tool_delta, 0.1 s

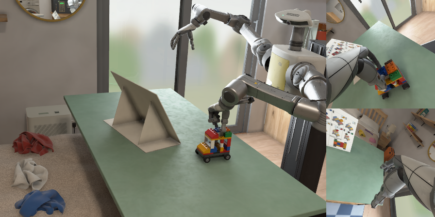R 144 422 2226, 0 100 0, -99 0 -12, 104, tips 9 -10 133, 25 112 135, 6 113 135, -11 113 131. L 271 619 1467, 1 100 2, 38 1 -93, 13, tips 16 -30 122, 18 -70 124, 7 -48 68, -11 -46 60. Base. Camera 749, 2 34 94, 100 -6 0

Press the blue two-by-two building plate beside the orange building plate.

Rt500500500i500500500m500500500r500500500 L500500510500500500487t504478491i504520491m500501500r500501501 B500500500
